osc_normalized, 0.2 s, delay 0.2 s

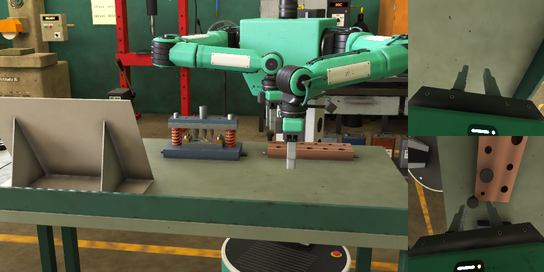R 365 86 90, 1 0 -100, 79 62 1, 40. L 707 303 95, 1 0 -100, 92 39 0, 32. Base. Camera 1749 728 474, -80 -53 -27, -55 84 -2

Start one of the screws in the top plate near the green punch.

[-0.002, 0.002, -0.001, -0.003, 0.001, 0.005, 0.27, 0.000, 0.000, 0.000, 0.000, 0.000, 0.000, 0.42, 0.000, 0.000, 0.000]
